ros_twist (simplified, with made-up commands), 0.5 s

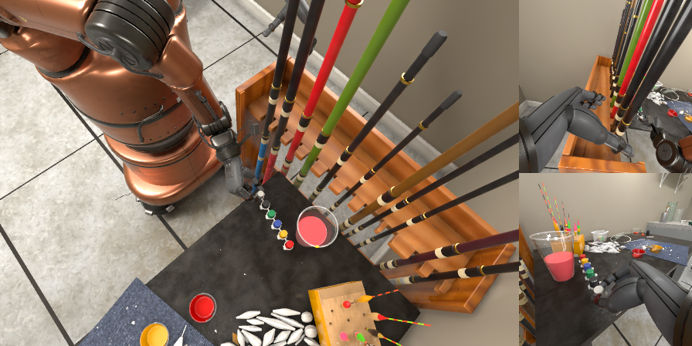R 547 25 55, 68 34 -65, 52 -85 10, 5, tips 13 26 104, 13 52 105, 5 37 58, -8 34 51. L 371 254 270, 25 -83 -51, -92 -37 15, 81, tips 13 10 103, 18 -89 104, 3 -89 105, -11 -90 102. Camera 690 -156 748, -25 29 -92, 68 74 5

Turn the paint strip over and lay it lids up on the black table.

right_twist: {linear: {x: 0.042, y: -0.092, z: 0.064}, angular: {x: -0.67, y: -0.62, z: 0.41}}
right_gripper: {position: 0.000}
right_thumb: {thumb_x: 0.000, thumb_y: -0.002, thumb_z: 0.000}
right_index: {index_x: 0.000, index_y: -0.002, index_z: -0.002}
right_middle: {middle_x: 0.000, middle_y: 0.000, middle_z: -0.006}
right_ring: {ring_x: 0.000, ring_y: 0.002, ring_z: -0.006}
left_twist: {linear: {x: 0.000, y: 0.000, z: 0.000}, angular: {x: 0.00, y: 0.00, z: 0.00}}
left_gripper: {position: 0.081}
left_thumb: {thumb_x: 0.000, thumb_y: 0.000, thumb_z: 0.000}
left_index: {index_x: 0.000, index_y: 0.000, index_z: 0.000}
left_middle: {middle_x: 0.000, middle_y: 0.000, middle_z: 0.000}
left_ring: {ring_x: 0.000, ring_y: 0.000, ring_z: 0.000}
